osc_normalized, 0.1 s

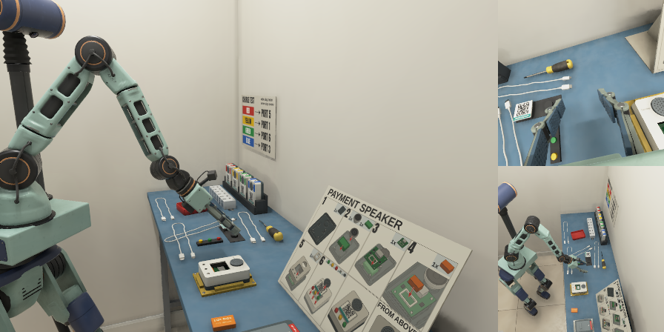R 511 311 919, 54 44 -72, 63 -78 -1, 72. Base. Camera 898 -672 1348, -30 93 -22, 95 31 0

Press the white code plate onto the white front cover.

[-0.062, 0.126, 0.001, 0.000, 0.000, 0.000, -0.05, 0.000, 0.000, 0.000]
